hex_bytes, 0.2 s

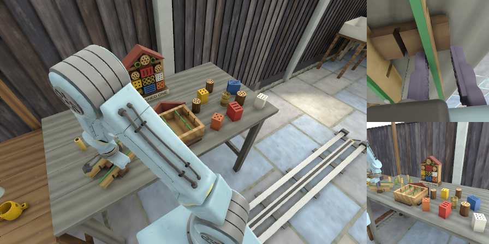R -275 649 359, 1 100 0, 86 -1 -51, 24. Base. Camera 716, 0 74 67, 100 0 0

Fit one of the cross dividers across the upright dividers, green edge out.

7FB81483C800800800AAA800800800
